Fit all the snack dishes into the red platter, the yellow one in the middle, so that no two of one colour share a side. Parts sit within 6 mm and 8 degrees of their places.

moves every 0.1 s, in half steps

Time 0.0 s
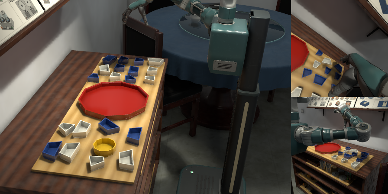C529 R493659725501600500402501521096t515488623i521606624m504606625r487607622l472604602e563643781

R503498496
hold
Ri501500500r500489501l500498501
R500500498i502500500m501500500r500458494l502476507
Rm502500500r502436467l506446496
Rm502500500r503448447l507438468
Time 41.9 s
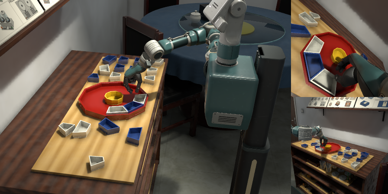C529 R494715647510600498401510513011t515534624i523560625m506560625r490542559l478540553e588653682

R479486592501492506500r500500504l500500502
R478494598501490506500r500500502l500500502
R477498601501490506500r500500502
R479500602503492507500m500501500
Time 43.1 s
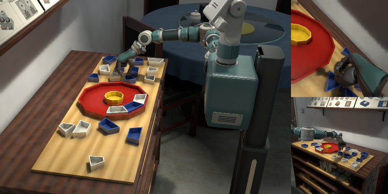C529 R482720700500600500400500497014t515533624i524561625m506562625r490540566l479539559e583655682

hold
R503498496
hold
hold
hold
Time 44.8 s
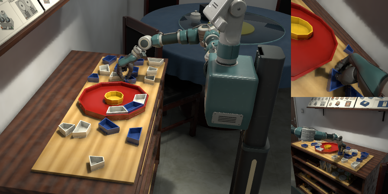C529 R482727701501600500400501496002t515538625i524554626m506555625r490540566l479539559e582656682

Rt500499500i499500500m500495500
R500496498t501507497i498496498m500498498r500500499
R502488498t502515494i498493496m499495496r500500497l500500497
R501474496t503522491i498490496m499493495
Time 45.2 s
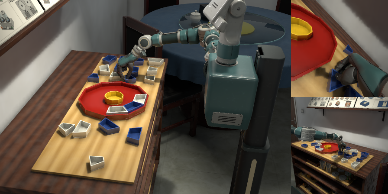C529 R482725701501600500400501496000t515539624i524553625m506554625r490540564l479539558e582656682

R501454494t502520492r500500497
R502438488500496500500r500500497l501500498
R505436472500488500500l501501498
R506444454500478500500r500500497l501501498
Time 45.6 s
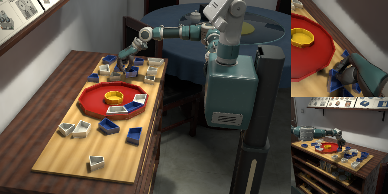C529 R482713697500600501400500490000t515540624i524553625m506554624r490540561l479540555e585654682

R507464438500470500500r500500497l500500498
R507484428500466500500
R508496424500464498500r500501497l500500498
R508498424500464498500
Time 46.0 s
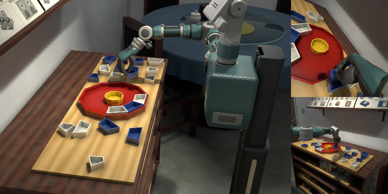C529 R484710683501600501406501466000t515540624i524553625m506554624r491541558l479540553e586654682

R508498422500462498500
R508498424500462500500r499501499l500501499
R508498424498464500500
R508500424500464498500
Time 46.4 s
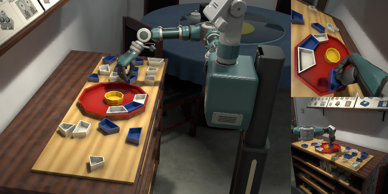C529 R485710667501600501419501441000t515540624i524553625m506554624r490542557l478541552e584654682

R508500422500462498500r500501499l500501499
R508498422500462498500
R508500424500464500500
R508504426500464500500
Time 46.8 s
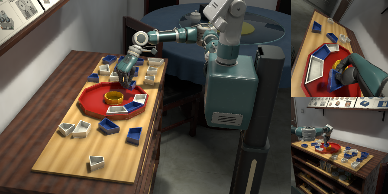C529 R487711651501600502438502421000t515540624i524553625m506554625r490542556l478542551e580656682

R509510430500468498500
R507514440500472500500e474506499
R506512458500480500500
R503506474500488500500
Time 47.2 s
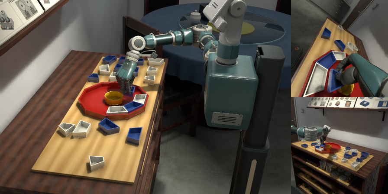C529 R488713640501600502454503411000t515540624i524553625m506554625r490542556l478542551e574658682

R503504486
hold
R502498498500500500500
R502498498
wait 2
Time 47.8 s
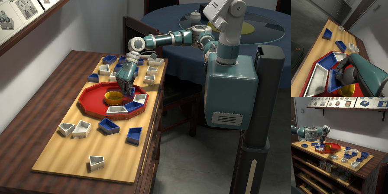C529 R488714639501600502455503411000t515540624i524553625m506554625r490542556l478542551e573658682

R498506498503508496500
R494514499503514494500
R496518497503510496500
R500518498
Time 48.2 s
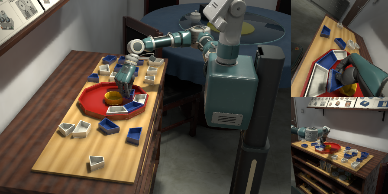C529 R487717639504600504449505414000t515540624i524553625m506554625r490542556l478542551e572659682

R503518496
R500520498
R500522498
R502520498
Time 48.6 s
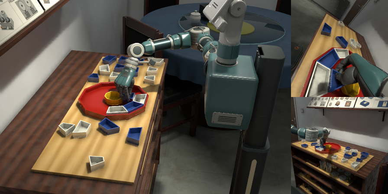C529 R487722639504600504449505414000t515540624i524553625m506554625r490542556l478542551e572660682

R502514498
R502510500
R502506500
hold
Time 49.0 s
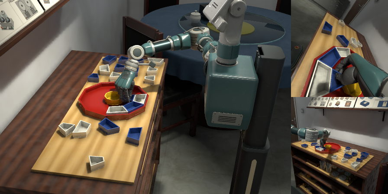C529 R487724640504600504449505414000t515540624i524553625m506554624r490542556l478542551e572661681

hold
Rt501514495i498494497m499494497
Rt500505498i499498499m500498499
R502496498t500499500i500501500m500501500
R500494498t500499500i500501500m500501500
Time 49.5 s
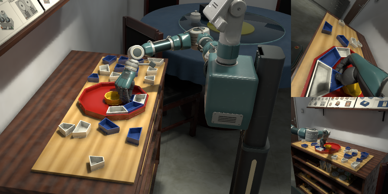C529 R487724640504600504449505414001t514538624i524554625m506555625r490542556l478542551e572661682

R501486496t500498500i500502500m500502500
R499478496t500498500i500502500m500502500
R490464488500502500500t500495500i500506500m500505500r500499502l500499501
R478456474t501496500i500506500r500497503
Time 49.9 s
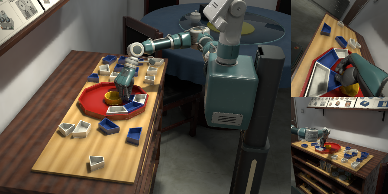C529 R486719639504600504449505414006t514535624i524556625m506557625r490542556l478542551e571660681

R454460453500506502500r500498506l501498505
R433474435498510502500m500502500r500499504l500499503
R422488426498512502500r500500503l501499506e416510480
R419496424500512502500r500500502e411510473
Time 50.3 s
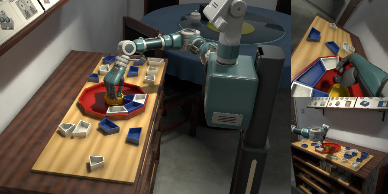C529 R473714627504600502444504418013t515533624i524561625m506561625r490540561l478540555e557662679

R419496422500512502500r500500502l501499504
R419498422500512502500r500500502l500500502
R419498422499512504500r500500502l500500501
R419500422499512504500r500500502
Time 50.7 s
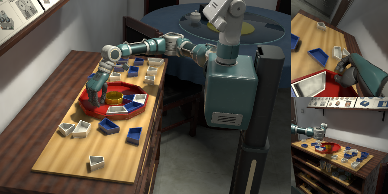C529 R457713613503600502437504422013t515533624i524561625m506561625r490540564l479539559e538665670

R419498422499512504500r500500502e419504444
R419500424499512504500e420500438
R419506424499512504500e423506431
R421516424499512504500e428508426
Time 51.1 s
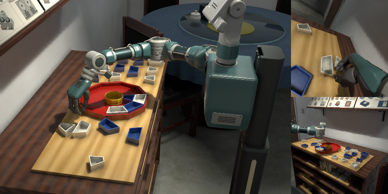C529 R437714594502600501430502429013t515533624i524561625m506561625r490540566l479539559e520666657

R428524430499510504500
R438528440499510504500
R457524459
R474516475500504502500
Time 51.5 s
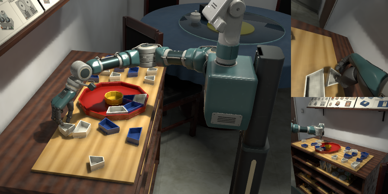C529 R423719582501600500426501433013t515533624i524561625m506561625r490540566l479539559e509668642

R490506490
R499502496
hold
hold
hold
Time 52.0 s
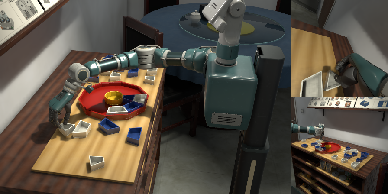C529 R421720581500600500425500434013t515533624i524561625m506561625r490540566l479539559e508669640

R502504498
R502510500
R500516500500502500500
R500520498
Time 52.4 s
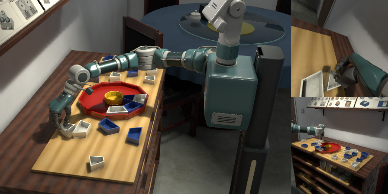C529 R421723581500600500424500435013t515533624i524561625m506561625r490540566l479539559e508670640

R500520498
R502518498t500501500i500498500m500498500
R502512498t500504500i500496500m500496500
R502506498i500496500
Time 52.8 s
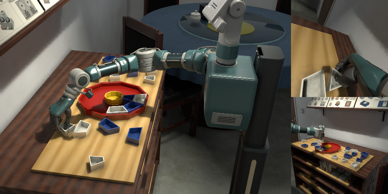C529 R421726581500600500424500435011t515534624i524560625m506560625r490540566l479539559e509672640

Ri500495500m500496500
R502500498t500503500i500495500m500496500
Rt500503500i500495500m500496500
Ri500495500m500496501
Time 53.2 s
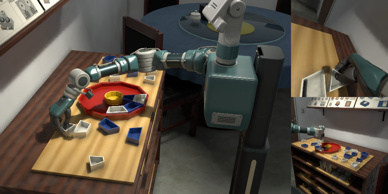C529 R421727581500600500424500435002t515538624i524554626m506555625r490540566l479539559e509672640

Rt500499500i500500499m500496500
R502498498t500506498i499496498m500498498r500500499
R502490498t501514495i498494497m500495496r500500497l500500498
R502474498t502521492i498491497m499493496
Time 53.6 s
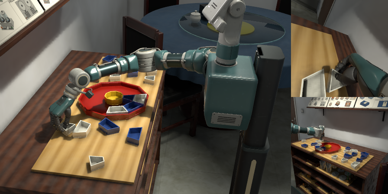C529 R421725581500600500424500435000t515538624i524553625m507553624r490540564l479539558e509672640

R504452499m499493496r500500497l501500497
R511438504m499492496r500500497
R529438520500502500500i497491496r500500497l501501498e516468535
R548446539500506500500r500500497l500500498e530470555
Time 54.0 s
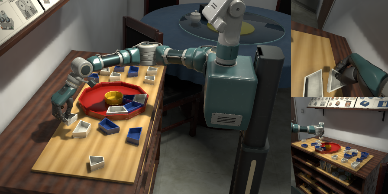C529 R425714584500600500424500435000t515539624i523552625m506553624r490540561l479540555e510667644

R565466555500508500500r500500497l500500498e552482571
R576484563500510498500
R581496568500510498500r500501498l500501498
R581500568500508498500
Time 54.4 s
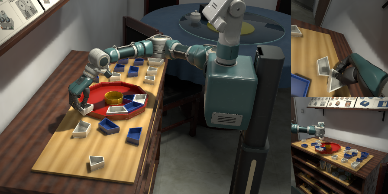C529 R441710598500600500419500441000t515539624i523553625m506553624r491540558l479540553e524664660

R581502568502508498500
R579500566502510498500r499501499l500501498
R579498566500510498500
R581500568501510496500e589484545
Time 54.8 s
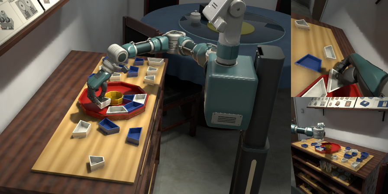C529 R456710611500600501416500446000t515539624i523553625m506553624r490541557l478541551e542663673

R581502568501510496500r500501499e598480543
R579506566500508498500
R572512560500508498500
R561514552500508498500
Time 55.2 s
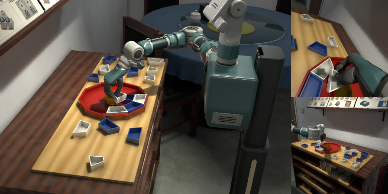C529 R474712627501600501412502453000t515539624i523553625m506553624r490542556l478542551e563659680

R542514534
R527508519500502498500
R513504508
hold
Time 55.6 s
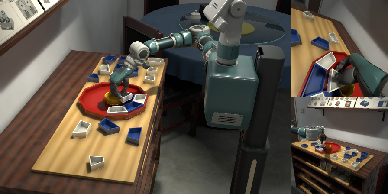C529 R479714632502600500411502454000t515539624i523553625m506553624r490542556l478542551e571658682

hold
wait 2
R501504494500504498500
R499512494499508494500
R501516494
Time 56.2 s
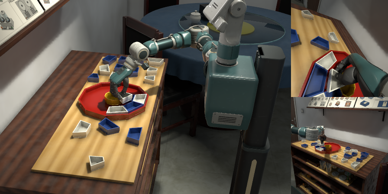C529 R479715631504600500410504457000t515539624i523553625m506553624r490542556l478542551e570659681

R501516496498502498500
R503518496
R502522498
R502522498
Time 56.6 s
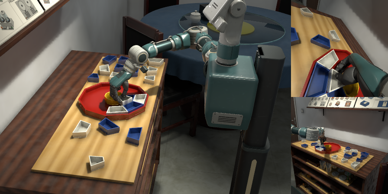C529 R479720631506600499409505458000t515539624i523553625m506553624r490542556l478542551e569660681

R502518498
R502514498
R502510498
R502506498
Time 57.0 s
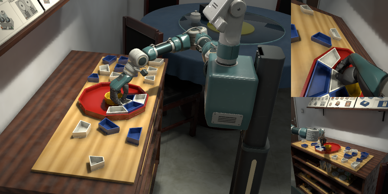C529 R479723631506600499409505458000t515539624i523553625m506553624r490542556l478542551e569660681

R502502498i499492497r500501499
R502500498
hold
hold
Rt501509497i499496499m500496498
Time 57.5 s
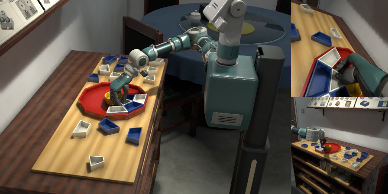C529 R479724631506600499409505458000t515539624i523553625m506553625r490543556l478542551e569661681

R501496496t499500500i499500500m500499500
Rt500499500i500501500m500501500
R502494498t500499500i500502500m500502500
R502488498t500499500i500502500m500503500
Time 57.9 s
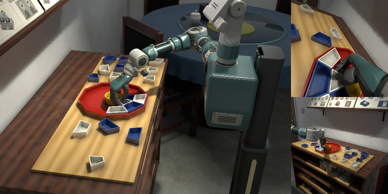C529 R479723631506600499409505458003t514537624i523554626m506555625r490543556l478542551e569660681

R500478500t500498500i500503500m500503500
R495464507500502500500t500496500i500506500m500505500r500499504l500499503
R488454522500508502500r500499503
R473460548500516502500m500503500r500498507l501498506
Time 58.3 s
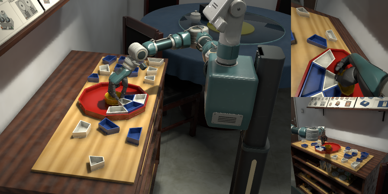C529 R477715635505600499408504461012t514534624i523560626m506560625r490542559l478541553e570659681

R458472572502524502500r500499504
R449486588502530500500t501499500l500500503
R446494594502532502500r500500502l500500502
R444498593502532502500m500501500r500500502l500500502e476496498
